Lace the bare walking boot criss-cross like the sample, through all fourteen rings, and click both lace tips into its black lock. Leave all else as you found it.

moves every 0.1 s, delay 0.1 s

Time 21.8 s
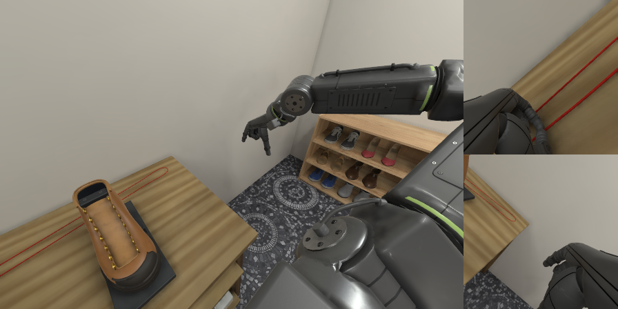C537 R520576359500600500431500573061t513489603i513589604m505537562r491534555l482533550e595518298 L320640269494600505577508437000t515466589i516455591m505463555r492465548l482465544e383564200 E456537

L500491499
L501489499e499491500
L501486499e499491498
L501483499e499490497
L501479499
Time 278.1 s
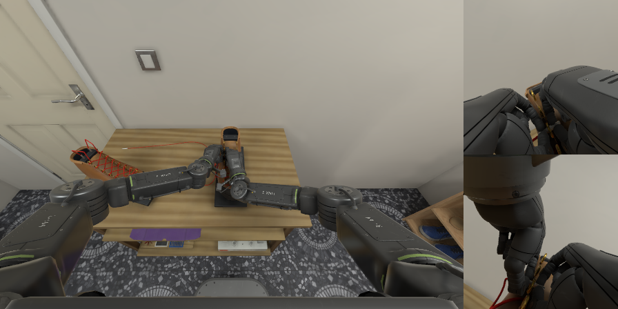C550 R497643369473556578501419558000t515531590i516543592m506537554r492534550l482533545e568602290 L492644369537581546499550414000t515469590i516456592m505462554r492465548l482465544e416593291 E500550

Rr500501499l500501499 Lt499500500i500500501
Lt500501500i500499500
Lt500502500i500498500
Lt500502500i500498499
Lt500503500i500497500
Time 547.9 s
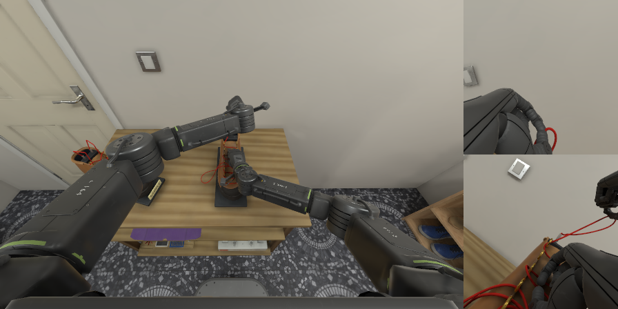C550 R500647366477581553491444582001t515529590i516548591m506537559r492534551l482533547e574605285 L514603394531577556551536422000t514466590i517459591m505462553r491464547l482465543e449574308 E500550

Rt500498500i499503500r500500504l500500502
Rr500500504l500500501
Rr500500505
hold
hold
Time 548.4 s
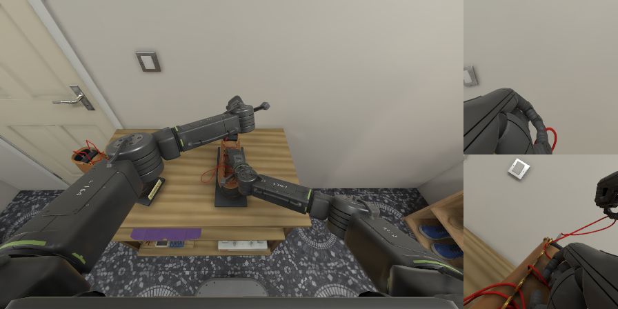C550 R500647366477581553491444582006t515526590i515553591m506537562r492534557l482533550e574605285 L514603394531577556551536422000t514466590i517459591m505462553r491464547l482465543e449574308 E500550

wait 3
Rr499500500
R500498498
R501495496r500500499
R503492494 L500499499
R504490493r501500498 L500498499
R507489492 L500497499
R510489491r500500499 L500497499
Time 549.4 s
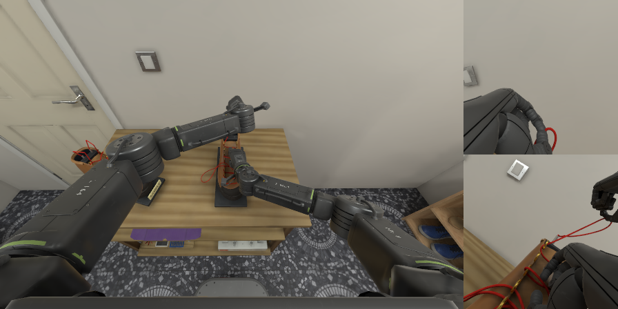C550 R501645364476581553491444582006t515526590i515553591m506537562r492534557l482533550e576604284 L514603394531577556551536422000t514466590i517459591m505462553r491464547l482465543e449574308 E500550

R513489491 L500497500
R514490491
R511492493 L500498499
R507494495
R503497497
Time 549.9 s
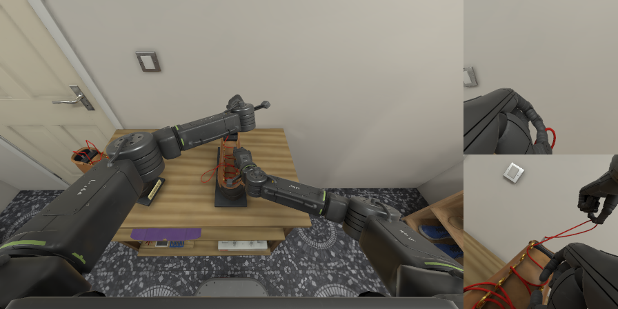C550 R506641361476581553491444582006t515526590i515553591m506537562r492534556l482533550e583603282 L514602394531577556551536422000t514466590i517459591m505462553r491464547l482465543e450574308 E500550

R501498498
hold
hold
L498500502501500502500
L497502507503501503500
L496503511504501505500
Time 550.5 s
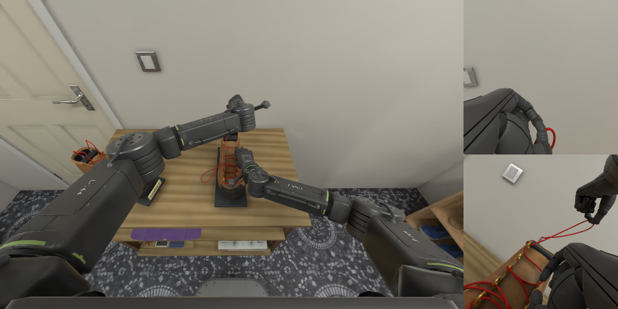C550 R507640361476581553491444582006t515526590i515553591m506537562r492534556l482533550e584603282 L514602394531577556551537422000t514466590i517459591m505462553r491464547l482465543e450574308 E500550

L495504514505501506500
L495503514506502507500
L494504514506502506500
L493504513507502506500
L493504513507501506500
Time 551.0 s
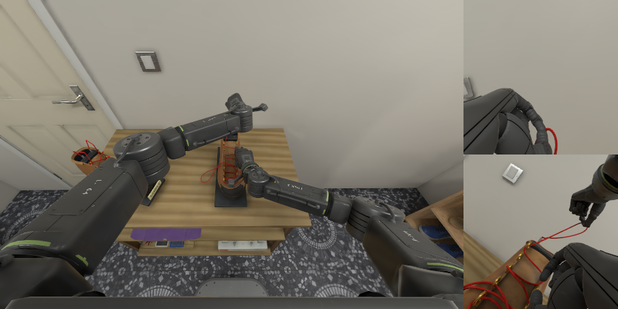C550 R507640360476581553491444582006t515526590i515553591m506537562r492534556l482533550e584603282 L512604401525575561545547424000t514466590i517459591m505462553r491464547l482465543e453574308 E500550

L494504512507501506500
L494504511506501505500
L495502508505501504500
L496501505503501503500
hold
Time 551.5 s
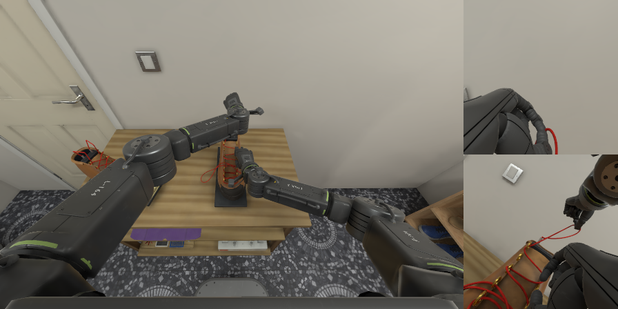C550 R507640360476581553491444582006t515526590i515553591m506537562r492534556l482533550e584603281 L510606407520571568540557428000t514466590i517459591m505462553r491464547l482465543e457575307 E500550

hold
L499499498
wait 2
L495504499501501500500
L491509499501501501500
L487514500501502502500
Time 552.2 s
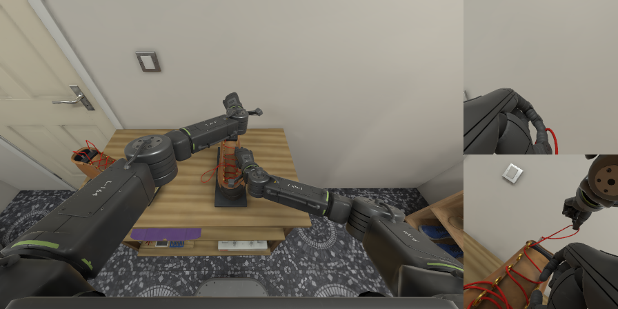C550 R507640360476581553491444582006t515526590i515553591m506537562r492534556l482533550e584603282 L509607408520570569538559429000t514466590i517459591m505462553r491464547l482465543e458575307 E500550

L484517501501503503500e495504499
L483519501501503503500
L483520500501503503500
L483520500501503503500
L484518500
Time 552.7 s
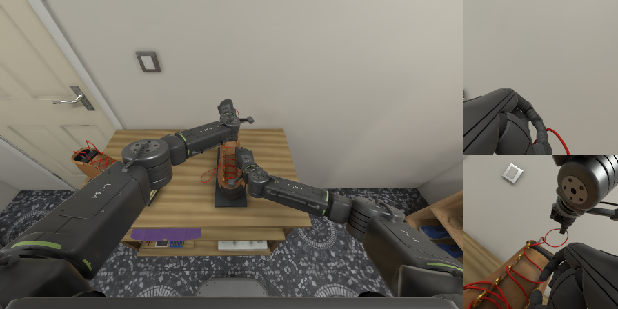C550 R507640360476581553491444582006t515526590i515553591m506537562r492534556l482533550e584603281 L503615409520570569533562429000t514466590i517459591m505462553r491464547l482465543e455578307 E500550

L487514500500502502500
L491510500
L495505499500501501500
hold
hold
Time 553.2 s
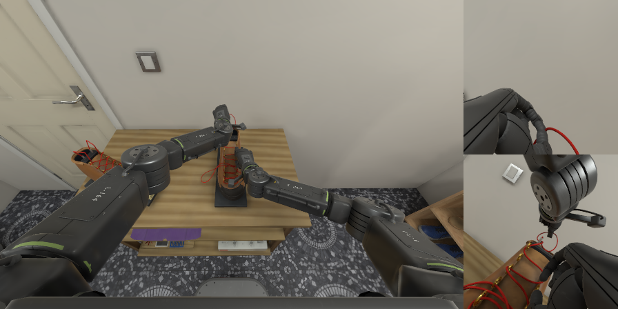C550 R507640360476581553491444582006t515526590i515553591m506537562r492534556l482533550e584603281 L498621410520570569529563428000t514466590i517459591m505462553r491464547l482465543e453581306 E500550

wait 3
L500498498
hold
hold
L499498498
hold
hold
R506499498499499502500
R512499497497498504500 Lt501494496i501504496m500500502r500500501l500500501
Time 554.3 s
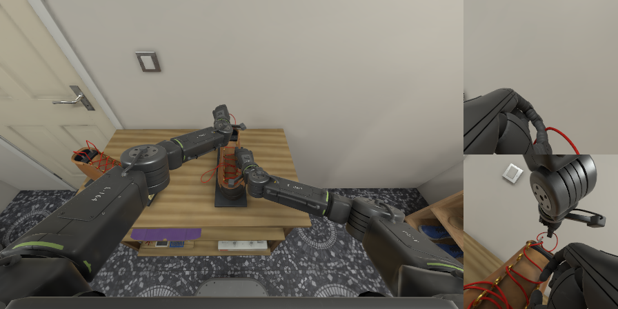C550 R507640360476581553491444582006t515526590i515553591m506537562r492534556l482533550e584603281 L498621410520570569529563428000t514466590i517459591m505462553r491464547l482465543e453581306 E500550

R517499497496497506500e519491496 Lt500502499i499495499m500500505r500501503l500501503
R519499496496496508500e521490495 Lt500507500i498489501m500501508r500501505l500501504
R522499496495496509500 Lt500509502i498488502
R523500496494496510500 Lt501507501i499492501
R523502496494495510500 Lt500503500i499497500m500500502r500500502l500500501
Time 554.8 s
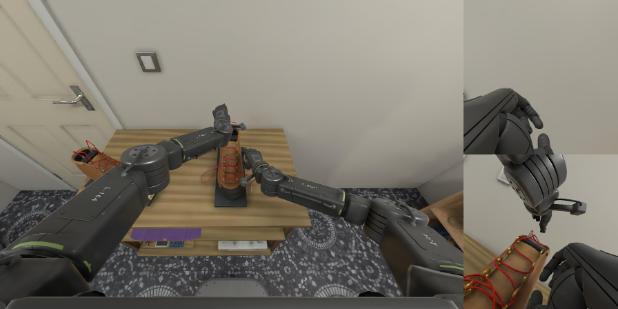C550 R515640359465581546493448585006t515526590i515553591m506537562r492534556l482533550e592599279 L498621410520570569529563428004t514473591i515448592m505463561r491465552l481466547e453581306 E500550

R521504497494495511500 L499498498l500500501
R519506497494495511500 L499496496i500501500r500500502
R517508496494495511500 L499492495l501500501
R514511497494495511500 L499489493l501500501
R512513497494495511500 L498486491r500500501
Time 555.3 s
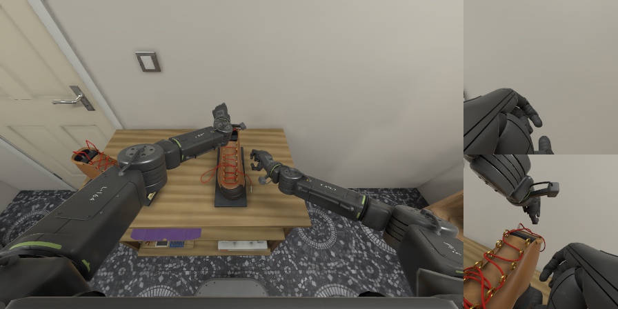C550 R523643357448578535494455589006t515526590i515553591m506537562r492534556l482533550e600597273 L498620409520570569529563428007t514475590i515447592m505463562r491465554l482466548e451580306 E500550

R509514498494495511500 L496483487499501499500l500500501
R508515497494495511500 L493480482498503499500r500501501e468489503
R508515497494495511500 L488475475496505498500e456485501
R508515497494495511500 L483473468495507498500e447481497
R506515498494495510500 L480474460492508497500l501501500e443481492
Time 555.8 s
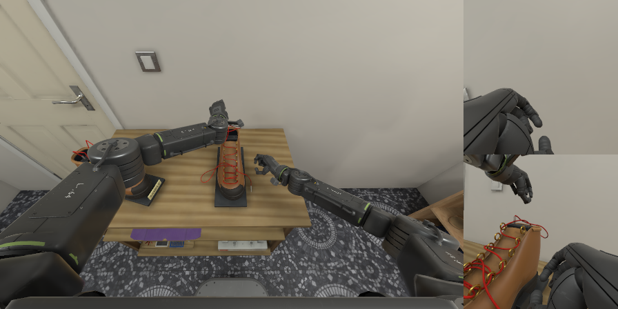C550 R527649356432570523494463593006t515526590i515553591m506537562r492534556l482533550e600601269 L495611402523572566527560425007t514475590i515447592m505463562r491466556l482466549e438576307 E500550

R503516498495496509500 L478478456490509496500e442479487
R501515499496497507500 L478488453488510495500l501501501e446483483
R500514499497498506500 L478499451487510494500e451487480
R499513499498498505500 L480509450485509493500e456491478
R497512499498499503500 L481516450484509493500
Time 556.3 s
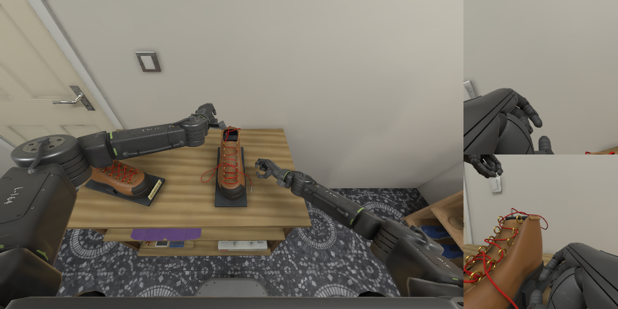C550 R528656356423562515493469595006t515526590i515553591m506537562r492534556l482533550e596606268 L486606382536579550520546413007t514475590i515447592m505463562r491466556l482468550e414569301 E500550

R497510500499499502500 L483518453484508493500
R496507500 L485517459486507494500
R497505500 L489513469489505495500
R497504499 L493509478492504497500
L496504488
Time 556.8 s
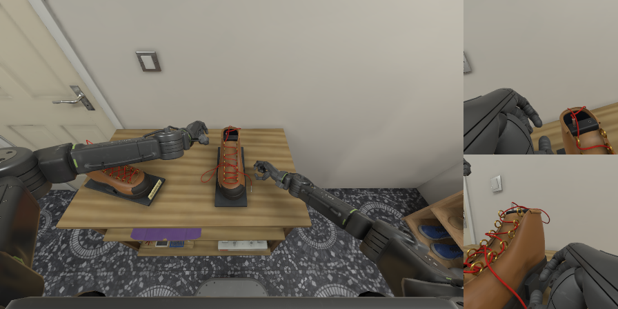C550 R527660356421560513492469595006t515526590i515553591m506537562r492534556l482533550e592608269 L480612364547583529514526404007t514475590i515447592m505463562r491466556l482468550e399567292 E500550

hold
L500500498
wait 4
L501500499
L501501500
hold
